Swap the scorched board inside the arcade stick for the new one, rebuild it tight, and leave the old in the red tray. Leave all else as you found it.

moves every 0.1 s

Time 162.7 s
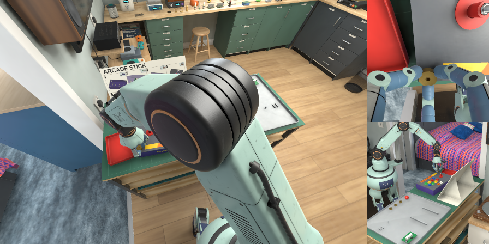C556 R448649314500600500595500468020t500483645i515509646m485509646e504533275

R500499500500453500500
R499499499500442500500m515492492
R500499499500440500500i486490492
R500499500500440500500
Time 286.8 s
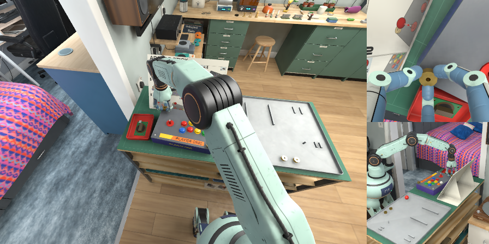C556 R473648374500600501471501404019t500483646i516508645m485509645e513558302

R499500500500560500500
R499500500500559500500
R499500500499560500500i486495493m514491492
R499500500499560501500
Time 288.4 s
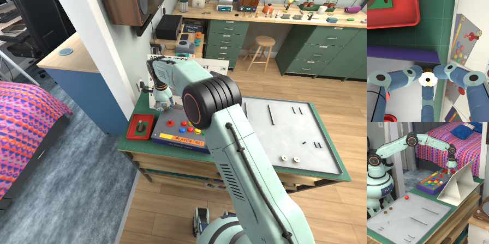C556 R473648374500600500568500574019t500483646i515509645m484509645e513559302

R500500500500560500500
R501500500500560500500t500509496i489497495m510492494
R501500500500560500500t500503499i496499499m504497499
R500500500500551500500t500499500i501500500m499501500
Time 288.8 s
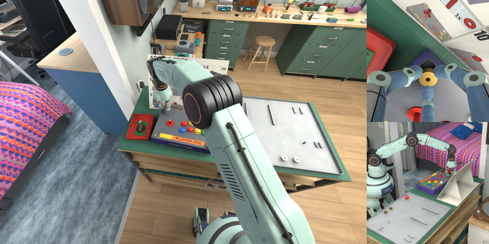C556 R473648374500600500600500493020t500483646i516509645m484509646e514558302

R500500500500511500500t500497500i503502500m498502500
R500500500500466500500t500496500i504502500m496502500
R500500500500444500500i503502500
R500500500500440500500t500497500i501501500m498501500
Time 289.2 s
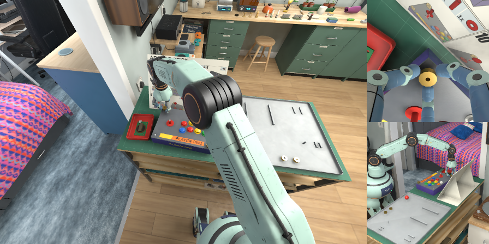C556 R473648374500600500598500520028t500478646i519511646m481511646e513558302

R500500500500440500500t500497500i501501500m499501500
R500500500500440500500i502501500m499501500
R500500500500440500500i502501501
R500500500500440500500m499501501
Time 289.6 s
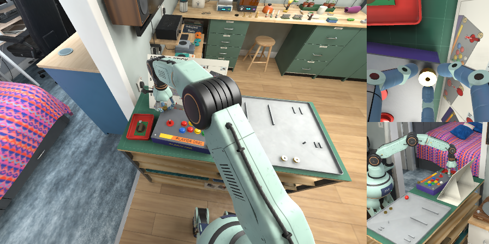C556 R473648374500600500546500589032t500476646i521512646m479512646e513559303

R500500500501440500500t500499501
R500500500501440500500m499500500
R500499500500440500500t500499500
R500500500500441500500
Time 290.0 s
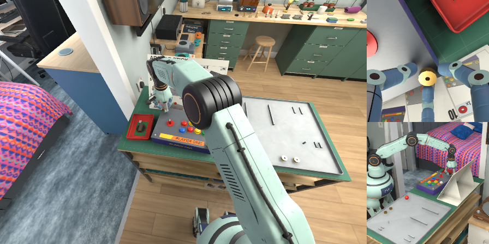C556 R473648374500600500458500591034t500475647i522512647m478512646e513558302

R500500500500441500500
R500500500500441500500
R500500500500440500500
R500500500500440500500
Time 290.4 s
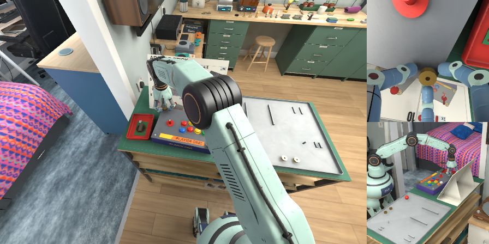C556 R473648374500600500403500525035t500474646i522512647m478512646e513558302

R500500500500440500500
R500500500501440500500
R500500500501440500500
R500500500500441500500
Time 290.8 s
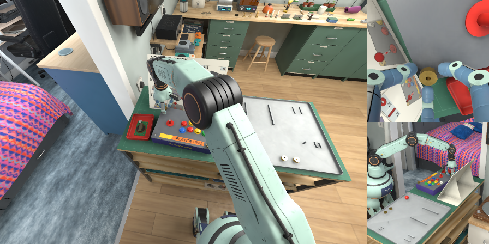C556 R473648374500600501420500440035t500474646i522512647m478512646e513558302

R500500500500441500500
R500500500501440500500t500504500i496498500m504498500
R500499500501440500500
R500500499500444500500t500504500i495498500
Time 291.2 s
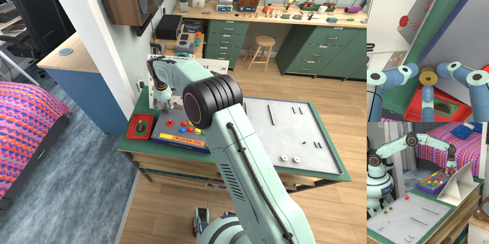C556 R473648374500600501497501400029t500477646i519511647m481511646e513558302

R500500500500465500500t500504500i495497500m504498500
Rt500504500m504498500
R500500500500498500500t500501500i498499499m501499500
Rt500503498i494496496m506497497
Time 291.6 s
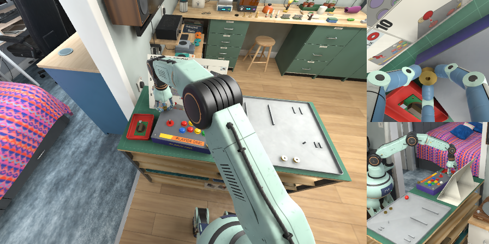C556 R473648374500600500528500404023t500481647i516510647m483510647e513558302

Rt500507496i489493493m511494494
R500500500500505500500t500510495i486491492m513493492
R500499501500525500500m512493493
R500499501500547500500
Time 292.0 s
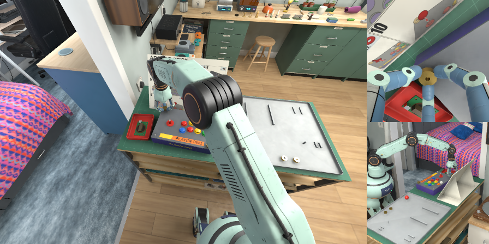C556 R473648374500600500513500401020t500482645i515509646m485510645e514558302

R500499501500557500500t500509496i486492493m512492494
R500499501500560500500i485492492m512491493
R500499501500560500500
R500499500500560500500i485491492
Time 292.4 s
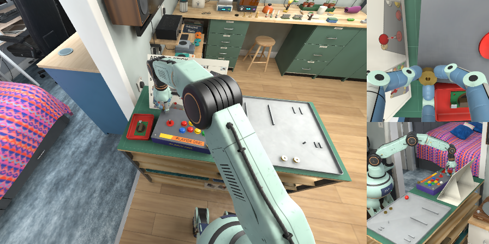C556 R473648374500600500432500427020t500482645i515509646m485510645e513558302

R500499500500560500500
R500499501499561500500
R500499501499560500500
R500499500500559500500
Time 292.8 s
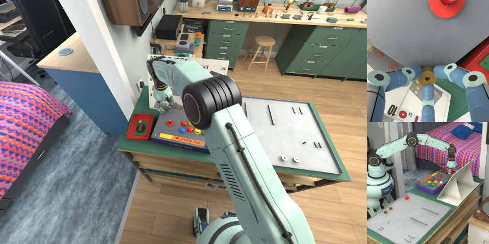C556 R473648374500600500400500507019t500482645i515509646m485509645e513559302

R500499500500560500500
R500499500500560500500
R500499500500560500500
R500499500500560500500
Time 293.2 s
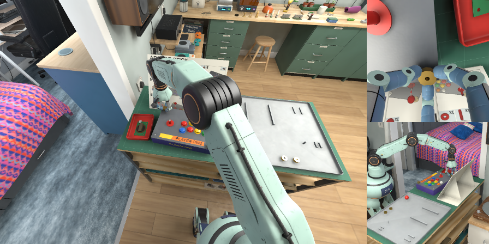C556 R473648374501600500443500582019t500482645i515509646m485509645e513559302

R500499500500560500500
R500499500500560500500
R500499500500560500500
R500499500500559501500
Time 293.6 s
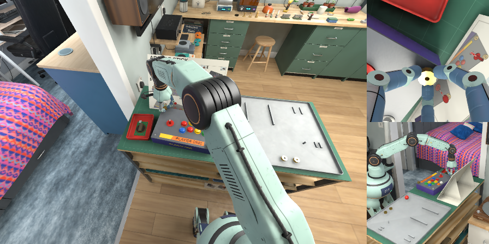C556 R473648374501600500529500596019t500482645i515509646m485509645e513559302

R500499500500559501500t500511495i487492493m512491493
R499499500500560500500
R499499500500560500500
R499499500500560500500t500508497i490494495m509493495
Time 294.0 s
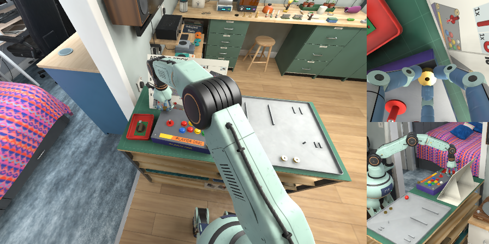C556 R473649374500600500593500536019t500482645i514509646m484509645e513559302

R499499500500559500500t500502499i497498498m503498498
R499499500500552500500t500499500i501500500m499500500
R499500500500511500500t500496500i503501500m498501500
R500500500500465500500t500495500i503501500m497501500
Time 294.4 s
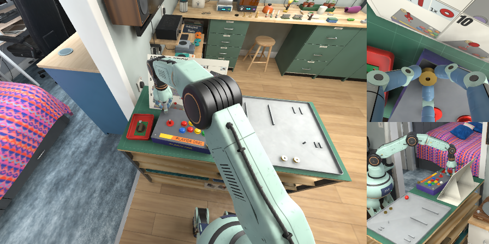C556 R473648374500600500598500479024t500480646i516510646m482510646e513558302

R500500500500444500500t500497500
R500500500500440500500
R500500500500441500500t500499500i503501500m498501500
R500500500500440500500t500498501i503502500
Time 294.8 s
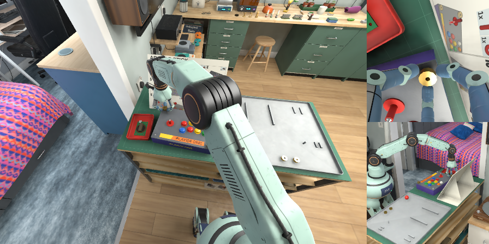C556 R473648374500600500580500560029t500477646i519511646m480511646e513559303

R500500500500440500500m498501500
R500500500500440500500m499501501
R500500500500440500500t500499500i501500500
R500500500500440500500
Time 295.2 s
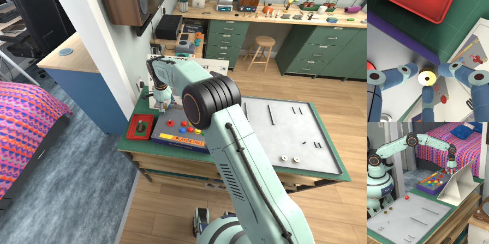C556 R473648374501600500502500600034t500475646i521513646m478512647e513559303

R500500500500440500500
R500500500500440500500
R500500500500440500500
R500500500500441500500
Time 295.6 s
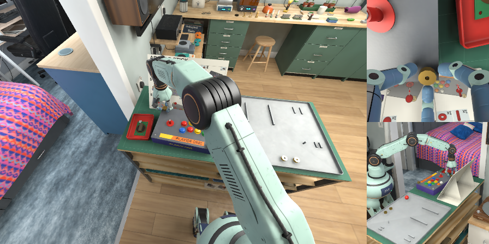C556 R473648374501600500423501564034t500475646i522512646m478512647e513559302

R500500500500441500500
R500500500500440500500
R500500500500440500500
R500500500500440500500
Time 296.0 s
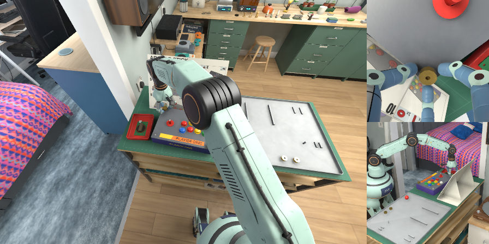C556 R473648374501600500402501481034t500475646i522512646m478512647e513559302

R500500500500440500500
R500500500501441500500
R500500500501440500500
R500500500500440500500t500504500i496498500m505497499
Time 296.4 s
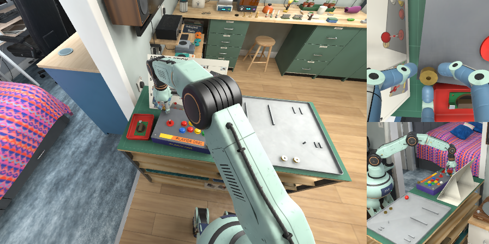C556 R473648374500600501454501411034t500475646i522512646m478512647e513558302

R500500500500440500500
R500500500500444500500t500504500m505497500
R500500500500465500500t500504500i496498500m504498500
R500500500500487500500t500504500i496498500
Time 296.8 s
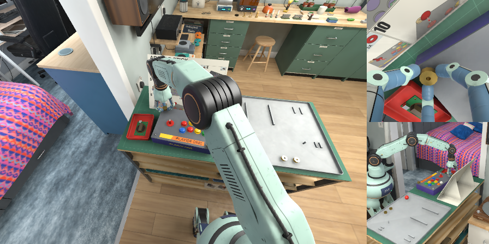C556 R473648374500600500526500404024t500480646i518510646m483510647e513559302

R500500500t500501500i498499499m502499499
Rt500504498i494496497m507496497
R500500500500505500500t500508496i489493494m512493493
R500500500500525500500t500509495i487493493m514493492
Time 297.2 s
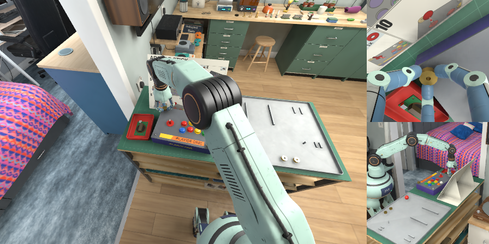C556 R473648374500600500526500403021t500482646i516509646m484508646e513558302

R501500500500547500500i487493493
R501499500500558500500t500509496i486493493m513493493
R500499500500560500500i486493492m514492492
R500499500500560500500
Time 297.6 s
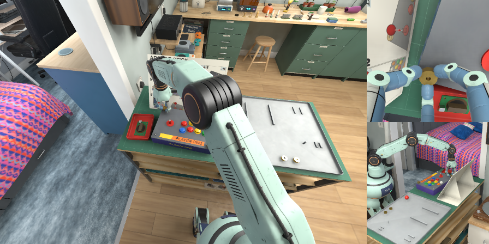C556 R473648374500600501450501413019t500482645i516509646m485508645e513558302

R500499500500560500500
R500499500500560500500
R500499500500559500500
R500499500500559500500
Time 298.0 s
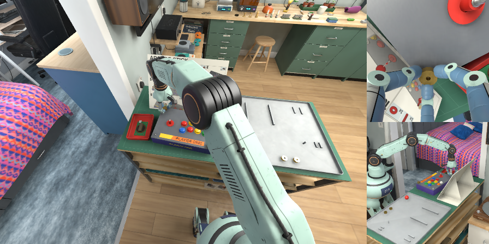C556 R473649374501600501401501485019t500482645i516509645m485508645e513558302

R500499500500560501500
R500499500500561501500
R500499500499559500500t500510495m514494493
R500499500499560500500
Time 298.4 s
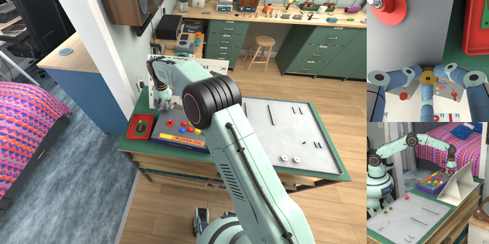C556 R473649374501600500426501568019t500482645i516508645m485507645e513559302

R499499500500560500500
R499499500500560500500
R499499500500560500500
R499499500500559500500
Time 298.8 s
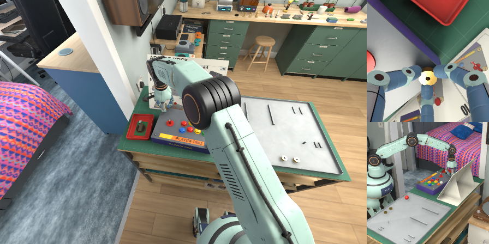C556 R473649374501600499508500600019t500482645i516508645m485508646e513559303

R499499500500559500500
R499499501500561500500
R499499501501560500500
R500499501501560500500
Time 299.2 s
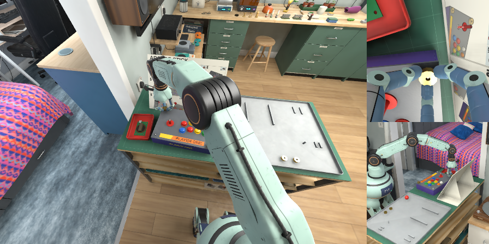C556 R473649374500600500582500557019t500482645i516509645m485508646e513559303

R500499501500560500500t500507496i490495495m511495494
R500499501500560500500t500502499i496498498m504498498
R500499501500551500500t500499500i501500500m499500500
R500499501500511500500t500497500i503502500m497501500
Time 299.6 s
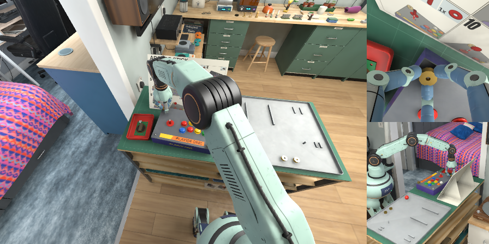C556 R473649374500600500597500476022t500481645i517509645m484509646e513559303

R500500500501466500500t500496500i503502500m497501500
R500500500501444500500
R500500500500440500500t500499500m499501500
R500501500500440500500m499502500
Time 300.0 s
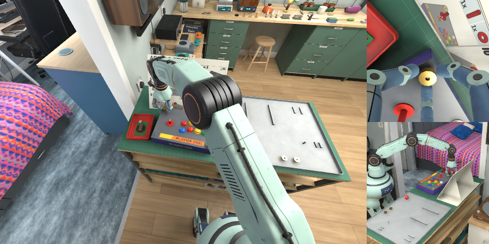C556 R473648374500600500591500541028t500477645i519511645m481509646e513559303

R500501500500440500500t500499500i501501500m498502500
R500500500500441500500t500498501i502501501m498502500
R500500500500441500500i502501501
R500500500500440500500t500498501i502501501m499501500
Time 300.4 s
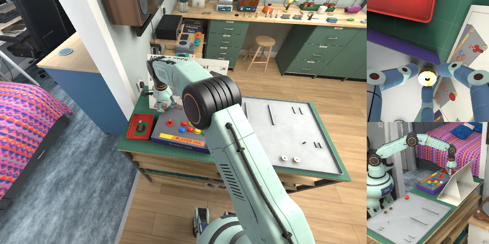C556 R473649374500600500525500597032t500476646i521512646m479512646e513559302

R500500500500439500500
R500500500500440500500
R500500500500440500500
R500499500500441500500
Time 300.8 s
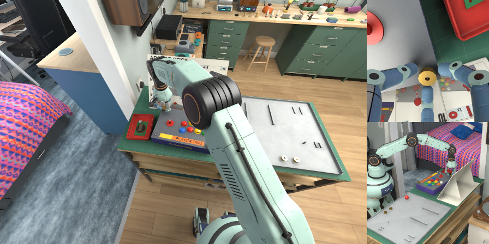C556 R473649374500600500439500579034t500475646i522512647m478512646e513559303

R500499500500441500500
R500500500500440500500
R500500500501440500500
R500500500501440500500
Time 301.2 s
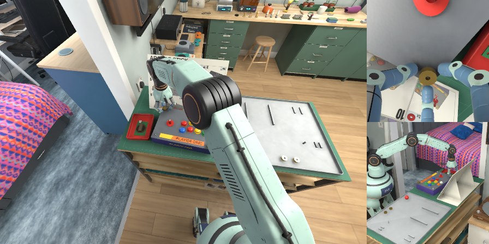C556 R473648374500600500400500503034t500475646i522512647m478512646e513558302

R500500500500440500500
R500501500500440500500
R500500500500441500500
R500500500500441500500
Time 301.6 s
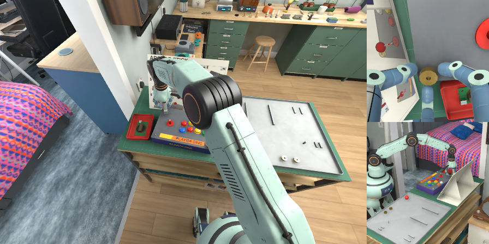C556 R473648374500600500436500424034t500475646i522512647m478512646e513558302

R500500500501440500500t500505500i496498500m504498500
R500500500501441500500
R500499500500445500500t500505500i496498500
R500500500500465500500t500505500i496498500m504498500
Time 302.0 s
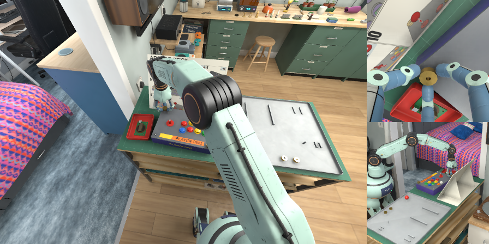C556 R473648374500600500517500401026t500480646i518511647m481510646e513559302

R500500500500487500500i496498500m504498500
Rt500501499i497498498m502499499
Rt500505497i492495495m507497496
R500500500500505500500t500508495i489493493m510494494
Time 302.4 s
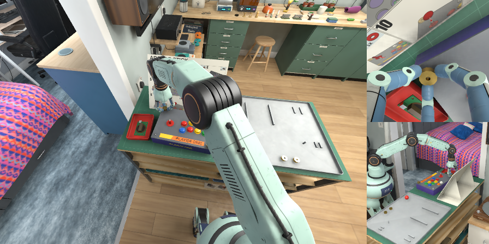C556 R473649374500600500528500404022t500482646i517510646m483509646e513559302

R500500500500525500500
R500500500500547500500t500508497i489494495m510494495
R500499500500558500500t500508497i488494495
R500499500500560500500t500510496i486494493m512493494
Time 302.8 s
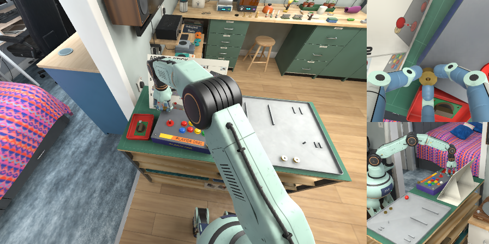C556 R473649374500600500471500404020t500483646i517509646m484509645e513558302

R500499500500560500500i485493492m513492493
R499499500500560500500t500510495
R499500500500560500500m512491493
R500500500499560500500
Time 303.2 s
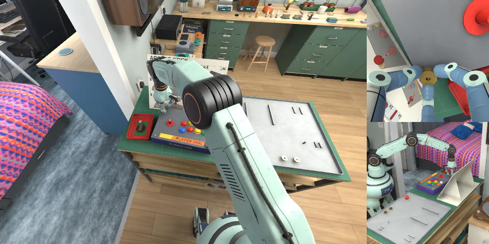C556 R473649374500600501407501463020t500483646i517508646m485509645e513558302

R500499500499560500500
R500499500500560500500
R500499500500560500500
R500499501500559500500
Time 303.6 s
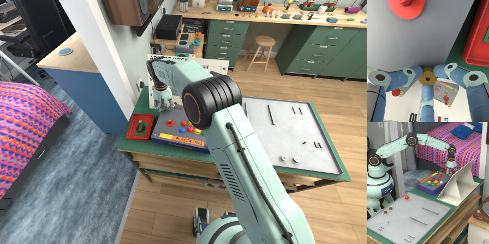C556 R473649374501600500414500550020t500483646i516508646m485509645e513558302

R500500501500559500500
R500499500500560500500
R500499500500560500500
R500499501500560500500
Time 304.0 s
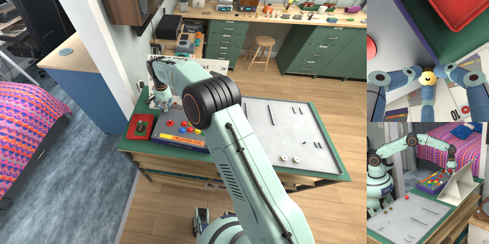C556 R473649374501600500484500599020t500482646i516508646m484508645e513559302

R500499500500560500500
R500499500500560500500
R500499500500560500500
R500499500500560500500
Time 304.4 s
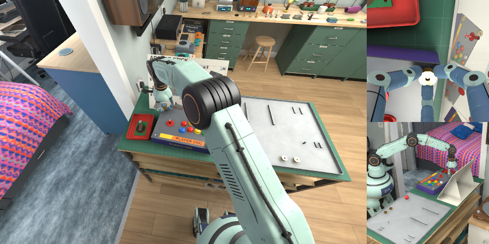C556 R473649374501600500568500574020t500482646i516508645m484508645e513559303

R500499500500560500500
R500499500500560500500t500508496i489496495m509494495
R500499500500560500500t500503499i496498499m503498499
R500499500500551500500t500499500i501500500m499500500
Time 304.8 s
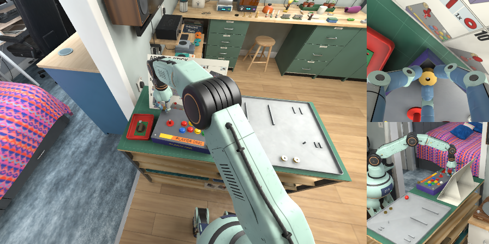C556 R473649374500600500600500493020t500482646i516509646m484509645e513559303

R500500500500510500500t500497500i503501500m498501500
R500500500501465500500t500496500i503502500m497501500
R500500500501445500500
R500500500500441500500t500498500i502501500
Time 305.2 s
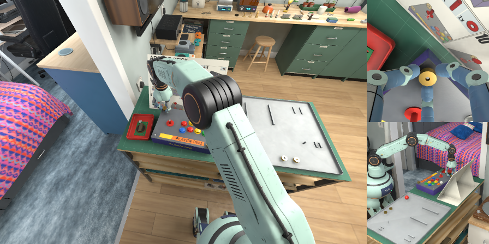C556 R473649374500600500598500520028t500478646i519510646m481510646e513558302

R500501500500440500500
R500500500500441500500t500498500i501501500m499501500
R500500500500440500500i501502500m498502500
R500500500500440500500t500498501
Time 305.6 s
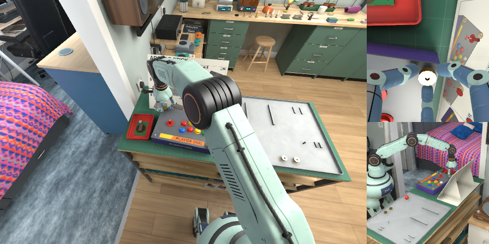C556 R473649374500600500545500589031t500476646i520511646m480511646e513559303

R500500500500440500500i501501501m499501501
R500500500500441500500m499501501
R500500500500440500500
R500500500500440500500
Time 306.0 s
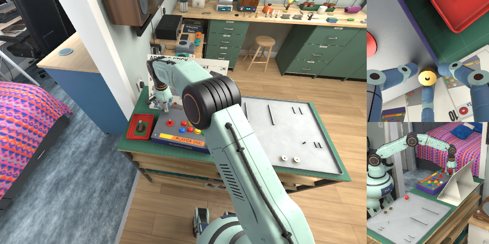C556 R473649374501600500459500591034t500475647i522513647m478513647e513559303

R500500500500441500500
R500500500500440500500
R500500500501440500500
R500500500501440500500
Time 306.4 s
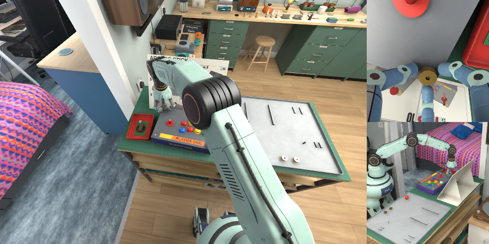C556 R473649374501600500403500525034t500475647i522513647m478513647e513559302

R500499500500440500500
R500500499500439500500
R500500500500441500500
R500500500500441500500
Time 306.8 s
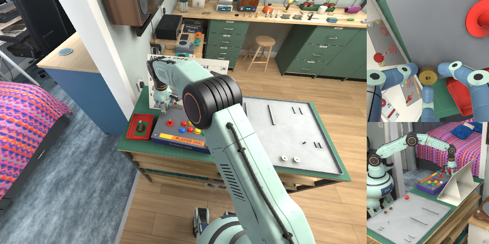C556 R473649374500600500420500440034t500475647i522513647m478513647e513558302

R500501500500440500500
R500500500501440500500t500505500i495497500m505497500
R500500500501440500500
R500500500500444500500t500505500i495497500m505497500
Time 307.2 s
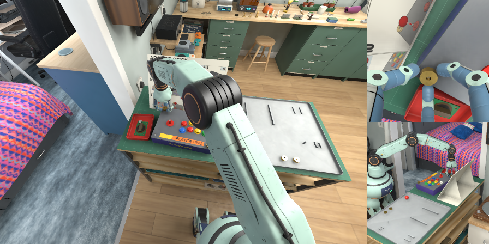C556 R473649374500600501497501400027t500479647i519511647m481511647e513558302

R500500500500465500500t500501499i498499499m502499499
R500500500500487500500t500505498i493496497m506496497
Rt500509496i488493494m512494494
Rt500512495i484491491m516492492
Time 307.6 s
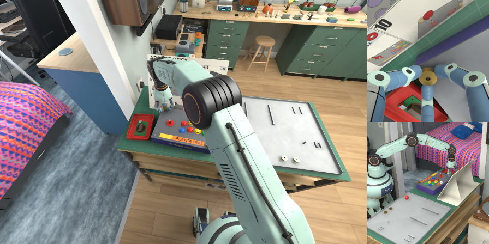C556 R473649374500600500529500404021t500482646i516510646m483509646e513559302

R500499500500505500500i485491491m515492492
R500499500500525500500m515492492
R500499500500547500500i485491491m515492492
R500499500500558500500t500511495i484491491m515492492
